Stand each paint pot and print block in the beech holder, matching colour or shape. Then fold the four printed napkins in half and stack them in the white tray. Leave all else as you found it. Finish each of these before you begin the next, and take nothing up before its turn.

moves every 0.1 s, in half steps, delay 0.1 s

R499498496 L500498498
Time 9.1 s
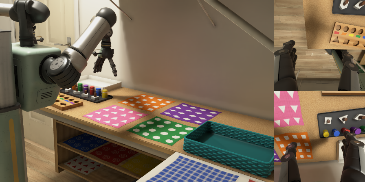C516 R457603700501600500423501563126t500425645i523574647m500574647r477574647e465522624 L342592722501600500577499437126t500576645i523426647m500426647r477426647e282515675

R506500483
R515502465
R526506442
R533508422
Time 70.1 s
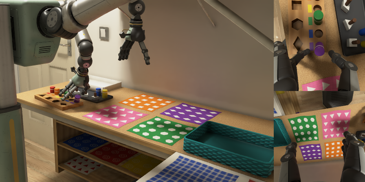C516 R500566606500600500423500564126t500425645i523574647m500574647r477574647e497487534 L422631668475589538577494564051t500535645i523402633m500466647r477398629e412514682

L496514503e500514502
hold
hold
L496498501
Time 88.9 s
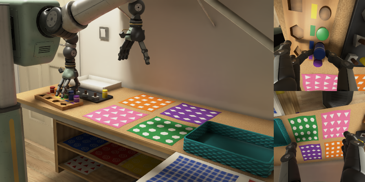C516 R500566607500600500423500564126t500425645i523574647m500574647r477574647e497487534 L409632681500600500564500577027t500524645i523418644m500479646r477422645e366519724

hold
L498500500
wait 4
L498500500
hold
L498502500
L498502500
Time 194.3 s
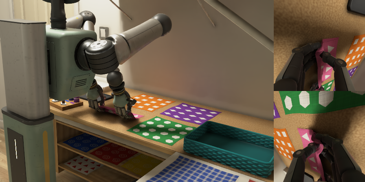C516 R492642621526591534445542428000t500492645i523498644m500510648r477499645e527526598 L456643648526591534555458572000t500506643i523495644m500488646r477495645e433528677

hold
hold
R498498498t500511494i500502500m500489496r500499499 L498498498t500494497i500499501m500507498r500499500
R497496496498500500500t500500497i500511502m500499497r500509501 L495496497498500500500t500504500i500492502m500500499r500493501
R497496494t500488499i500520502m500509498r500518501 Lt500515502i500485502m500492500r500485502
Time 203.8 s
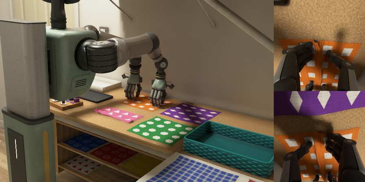C516 R537643682500600500438500422035t500472645i523527647m500524647r477524647e515548612 L501644710500600500562500578036t500527645i523474646m500473647r477475646e436547679

Rt500506498i500496499m500497499r500497499 Lt500495499i500502500m500504500r500502500
Rt500511496i500493498m500495498r500494498 Lt500490497i500505499m500507499r500504499
Rt500514495i500492498m500493498r500492498 Lt500486495i500507498m500510497r500506498
hold
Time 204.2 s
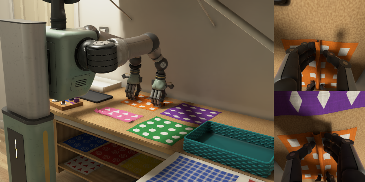C516 R537643682500600500438500422018t500482643i523520646m500518646r477518646e515548612 L501644710500600500562500578021t500517644i523481646m500478647r477482646e436547679

Rt500507498i500494499m500496499r500496499 Li500505499m500508498r500505499
Rt500504499i500495499m500496499r500496499 L498498498t500508503i500498501m500498501r500498501
R499498496t500503500 Lt500507504
Ri500497499m500497500r500497500 Lt500502502i500499501m500499501r500499501
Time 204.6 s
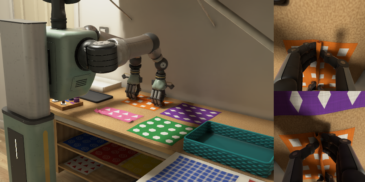C516 R537644682500600500438500421003t500491640i523514645m500512644r477512644e515548612 L501645711500600500562500578009t500511642i523485645m500485645r477486645e436547679

Rt500500501i500498500m500499501 Lt500505501i500499501m500500501r500499501
Rt500497502i500500501m500500501r500500501 Lt500505501i500499501m500500501r500499501
Rt500496502m500501501r500501501 Lt500506502i500499502
Rt500496502i500501501 Lt500503501
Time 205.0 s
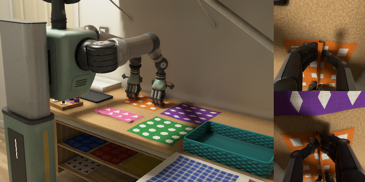C516 R537643682500600500438500421003t500490642i523512645m500511645r477510645e516548612 L501644711500600500562500578014t500516644i523485646m500484646r477485646e436547679

Ri500501501r500501501 L498498498t500502501
Rt500497502r500501501
R497498496m500501501
Rt500495502i500503501m500504501r500504501
Rt500501501i500499501m500499501r500498501 Lt500496500i500504500m500503500r500503500
Rt500504500i500496500m500496500r500496500 Lt500494500i500506500m500505500r500505500
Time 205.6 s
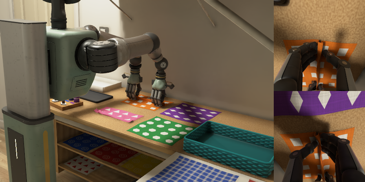C516 R537643682500600500438500421009t500486644i523513646m500513646r477512646e515548612 L501644711500600500562500578016t500518645i523485647m500484647r477484647e436547679

Ri500496500r500495500 Lm500505500r500505500
Rt500505500i500495500m500495500r500494500 Lt500494500i500507499m500505500r500505500
Rt500504500i500496500m500495500r500495500 Lt500494500i500507499m500505500r500505500
Rt500504500i500495500m500495500r500494499 Lt500494500i500507499m500505500r500505500
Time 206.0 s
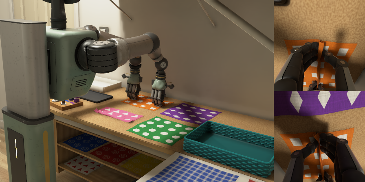C516 R537643682500600500438500421002t500489645i523510647m500509647r477509647e515548612 L501644711500600500562500578006t500512645i523489647m500489647r477489647e436547679

Rt500505500i500495500m500494500r500494500 Lt500494500i500506500m500506500r500505500
Rt500506500i500495500m500498499r500494500 L497500496t500493500i500505500m500506500r500506500
Rt500502500i500495500 Lt500498499i500505500m500508499r500506500
Rt500505498i500498499m500494498r500497498 Lt500494498i500502499m500505498r500502499
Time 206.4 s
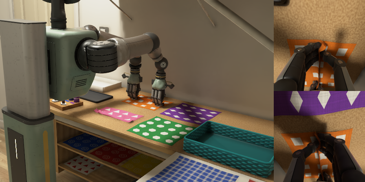C516 R537643682500600500438500421000t500491646i523505647m500508648r477504648e515548612 L501644711500600500562500578000t500509647i523496647m500491648r477495647e436546679

Rt500510495i500496498m500491497r500494497 Lt500488495i500505498m500508497r500504498
Rt500515493i500495497m500488496r500492496 Lt500483493i500506497m500511496r500506497
Rt500516492i500494497 Lt500482492i500507497m500512495r500507497
hold
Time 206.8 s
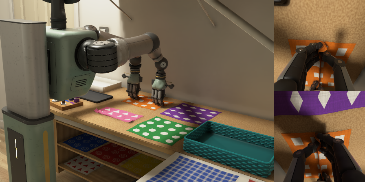C516 R537643682500600500438500421000t500492646i523501646m500509648r477502647e515548612 L501644711500600500562500578000t500508646i523500646m500491649r477497647e436546679

Ri500497499 Li500503499
hold
Lt500484492
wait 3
R499494496 L495494497
R499484496502500498500 L495484497502500500500
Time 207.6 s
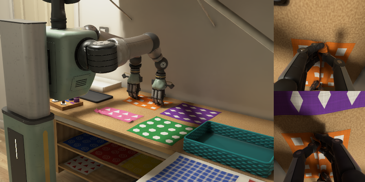C516 R537643682500600500438500421000t500492646i523498644m500509648r477501647e515548612 L501644711500600500563500578000t500508646i523504644m500491649r477498646e436546679

R499470494m500487495e503492495 L496472499
R499462492502502498500t500514493e507490495 L496462499504498497500
R499460494504502497500 L496458501
R499460496 L496460501502500498500
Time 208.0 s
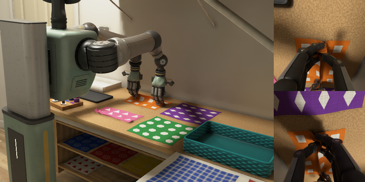C516 R537638682501600502438502421000t500493645i523497644m500510648r477500646e518545610 L501639710501600502562498578000t500507646i523505644m500490649r477499646e434542680

R501460496504500497500 L496460501504500497500
R499462496505500495500 L496462499505500495500
R499462494505500493500 L496460499507500495500
R499460496507502493500 L496460499507500495500
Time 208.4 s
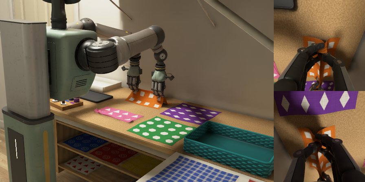C516 R537630682503600505438506421000t500493645i523497644m500510648r477500646e521538607 L501630711504600504562494578000t500507646i523505644m500490649r477499646e431537682

R501462496507502495500 L496460501507500495500
R501462496507500495500 L496462501507498495500
R501462496507500495500 L498462500507498493500
R500462498507500495500 L496462501509500493500
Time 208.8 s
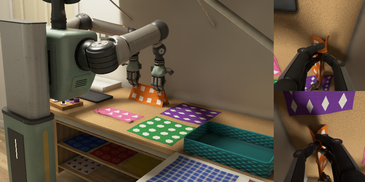C516 R537621682508599510439513422000t500493645i523497644m500510648r477500646e524532602 L501622711508599510562488578000t500507646i523505644m500490649r477499646e426531684

R499464496507500495500 L496464501507500495500
R499468496505502493500 L496468501505500495500
R501476496503502495500 L498474500506500497500
R502484498504500497500 L496482501504500497500
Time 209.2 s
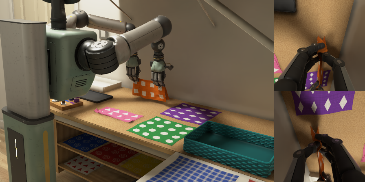C516 R537614682512598515439519423000t500493645i523497644m500510648r477500646e527527598 L501615711512598515561481577000t500507646i523505644m500490649r477499646e421526685

R501492496
hold
hold
hold
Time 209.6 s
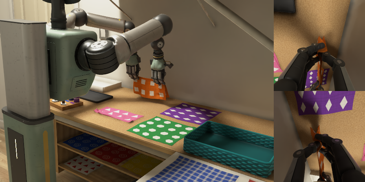C516 R537612682513598517440521423000t500493645i523497644m500510648r477500646e527526597 L501613711513598516561479576000t500507646i523505644m500490649r477499646e420525685

hold
hold
hold
hold
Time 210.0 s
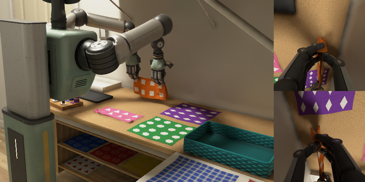C516 R537612682513598517440521423000t500493645i523497644m500510648r477500646e527526597 L501613711513598516561479576000t500507646i523505644m500490649r477499646e420525685

hold
hold
hold
hold
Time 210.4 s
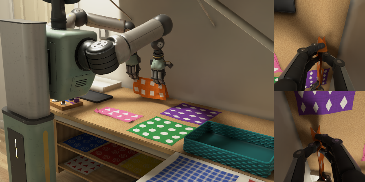C516 R537612682513598517440521423000t500493645i523497644m500510648r477500646e527526597 L501613711513598516561479576000t500507646i523505644m500490649r477499646e420525685

hold
hold
hold
hold
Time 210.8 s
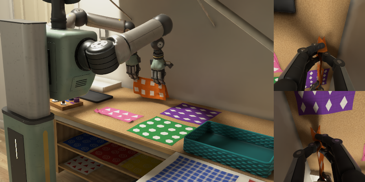C516 R537612682513598517440521423000t500493645i523497644m500510648r477500646e527526597 L501613711513598516561479576000t500507646i523505644m500490649r477499646e420525685

R499506496 L496506499
R499514494 L495512497502498500500
R499522494 L495520497
R499526492502500498500 L493526497
R494528489 L491528493502500498500
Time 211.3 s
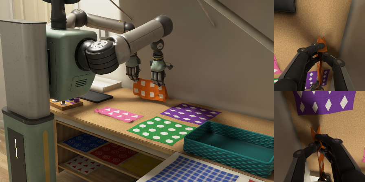C516 R536614682513598517440521423000t500493645i523497644m500510648r477500646e528528597 L501615710514598517561478576000t500507646i523505644m500490649r477499646e420526686

R492526485504502497500 L486524488504500497500
R487522482504502497500 L484520484504500497500
R485518478504500497500 L481516482504500497500
R482516476504500497500 L481516481504500497500
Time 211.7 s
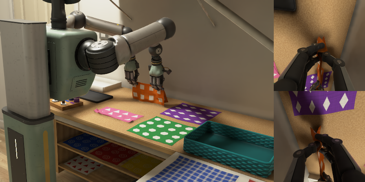C516 R535620680515597519440524424000t500493645i523497644m500510648r477500646e531530595 L499621708515597519561476576000t500507646i523505644m500490649r477499646e418529688

R484516476504500497500 L481516481504500497500
R484516476503500495500 L481516481504498497500
R485518478 L481516481504498497500e489502506
R485520478504502497500 L481518481503500495500
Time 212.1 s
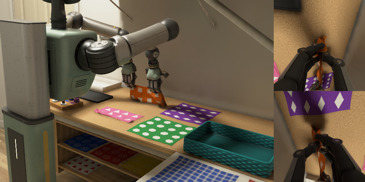C516 R531623676517596522441528424000t500493645i523497644m500510648r477500646e534531591 L496625704517596521560473575000t500507646i523505644m500490649r477499646e414530690

R485520478504502497500 L481518482505500495500
R485518478504500497500 L481518482506500497500
R487518478503500495500 L481518482504500497500
R487520478503500495500 L481520481504500497500
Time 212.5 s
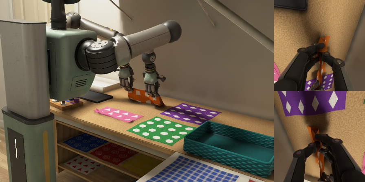C516 R528628672519595525441531425000t500493645i523497644m500510648r477500646e537532588 L493629700520595525559468574000t500506646i523505644m500490649r477499646e411530691

R485522478504500497500 L481520481504500497500
R485522478504502497500e504506497 L483520482504500497500
R487520478503502495500 L483518482506498497500
R485518478503500495500 L481518482505498495500
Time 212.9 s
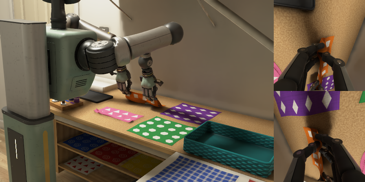C516 R525632668521594528442535427000t500493645i523497644m500510648r477500646e538533587 L489633696522594527559465573000t500506646i523505644m500490649r477499646e410532693

R485520478504500497500 L481520482
R485520478504500497500 L481520482504500497500
R487520478504500497500 L481520481504500497500
R487520478504500497500 L481518481504500497500
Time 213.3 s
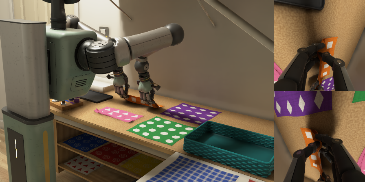C516 R522636664524592531443539428000t500493645i523497644m500510648r477500646e539535586 L486637692524592530557461572000t500506646i523505644m500490649r477499646e409534694

R485518478504502497500 L481516481504500497500
R485514478502502498500 L483514482
R487510478 L484510484502500498500
R490508483500500498500 L486508486
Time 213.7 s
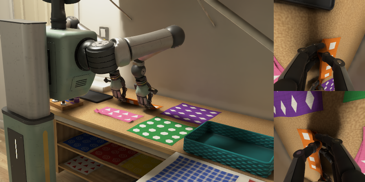C516 R519640660526591533443542429000t500493645i523497644m500510648r477500646e540537586 L483641688526591532557459571000t500506646i523505644m500490649r477499646e409536694

R492506487 L491504491502498500500
L493502495
hold
R501502496
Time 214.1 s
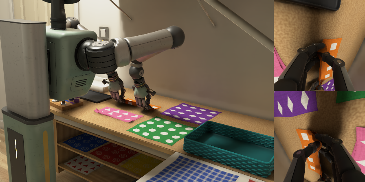C516 R517641658526591533444542429000t500493645i523497644m500510648r477500646e540538586 L481642686527591533556457571000t500506646i523505644m500490649r477499646e409537694

hold
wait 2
R499500494t500511494i500502500m500489496r500497498 Lt500488493i500497500m500511495r500503498
Rt500500498i500511502m500499498r500507500 L496498499t500500497i500487502m500502497r500493500e504494497
R499498494t500487499i500515501m500509498r500513499 L495498497498500502500t500513499i500479503m500492498r500483501
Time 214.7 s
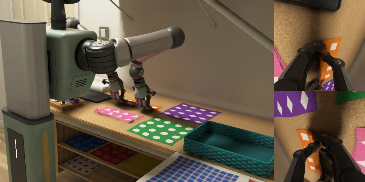C516 R517641657526591533444542429000t500493645i523498644m500510648r477500646e540538586 L481642686526591533556458571000t500506646i523505644m500490649r477499646e409537694

R499498494498500502500t500483500i500520502m500513498r500519500 L495498497t500518500i500477502m500488498r500485500
R497498494t500484500i500518501r500517500 L497498496t500518500m500488499r500484500
Rt500491500i500512501r500511501 Lt500510500i500490500m500493500r500491500
Rt500496500
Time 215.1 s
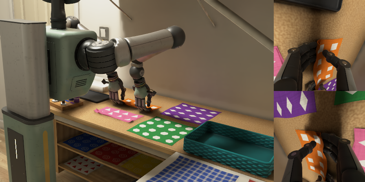C516 R517641657525591532444541428022t500480645i523517646m500520646r477517646e540538585 L481642685526591532557459571022t500520645i523482646m500480646r477483646e409536694

Rm500501500 L498498498
hold
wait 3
R498500500 L500498498
hold
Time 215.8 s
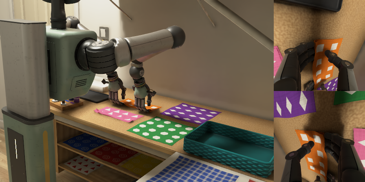C516 R517641657525591532443541428029t500476645i523523646m500523646r477522646e540538585 L481642685526591532557459571029t500524645i523477646m500478647r477478646e409536694

hold
hold
R495498493496500503500 L495498495494500503500
R490496489491500507500 L492498489491500507500
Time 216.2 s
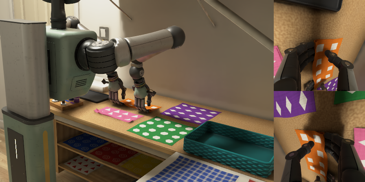C516 R517641657525591532443541428029t500476645i523523646m500523646r477522646e540538586 L480642685525591532557459572029t500524645i523477646m500478647r477478646e409536694

R488496484487500510500 L488498484487500510500
R485496480486500512500 L485496480486500512500
R483496480484502514500 L483496480484500514500
R483494480482502515500 L485494480484500514500
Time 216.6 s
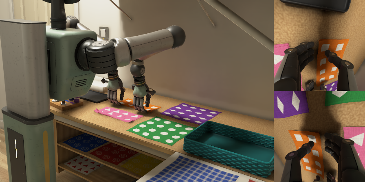C516 R514641653517596523441529425029t500476645i523523646m500523646r477522646e540537585 L478642682518596522559472575029t500524645i523477646m500478647r477478646e408536694

R486486484484500512500 L486486484484500512500
R490476487486498512500 L488476486484500512500
R492468489487500510500e494480501 L492470489488500512500
R497464490489500508500e494478501 L497464490491500509500
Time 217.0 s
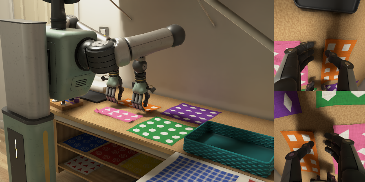C516 R511637649508599511439513422029t500476645i523523646m500523646r477522646e540536585 L475638678508599510561487578029t500524645i523477646m500478647r477478646e408534694

R501464492491498507500e497480496 L498462488493498505500
R503464490495498505500 L498464486495498505500
R502466488496498503500 L500466486497498505500
R502466488496496503500 L502466484496496503500
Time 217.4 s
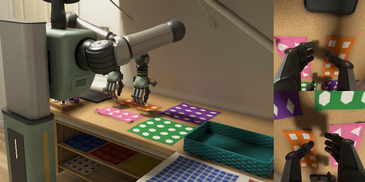C516 R511630648504600505439506421029t500476645i523523646m500523646r477522646e540531583 L475631676504600505561494579029t500524645i523477646m500478647r477478646e408530693

R502466488494496503500 L500466484496496503500
R502464488496498503500 L498466484496498503500
R501466490497498505500 L498468486496498503500e505480491
R501472490e493474493 L498472488497498505500e506472487
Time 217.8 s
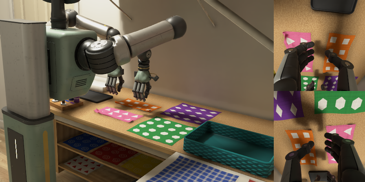C516 R512622645502600502441503420029t500476645i523523646m500523646r477522646e540527581 L475623672502600502559497580029t500524645i523477646m500478647r477478646e408527692

R501478492498498502500e490470497 L499478490496498503500e506474487
R499484494498498500500e490478499 L499486492e505480489
L499492496
R500498498
